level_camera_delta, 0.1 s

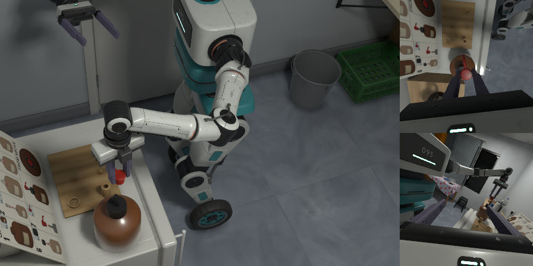R -213 1250 1327, 66 7 -75, -70 -30 -65, 128. L -99 1245 787, 0 100 0, 83 0 56, 33. Base. Camera 1522, 8 79 60, 100 -10 0

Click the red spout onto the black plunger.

R500500500 L523500480499516499490 B500500500
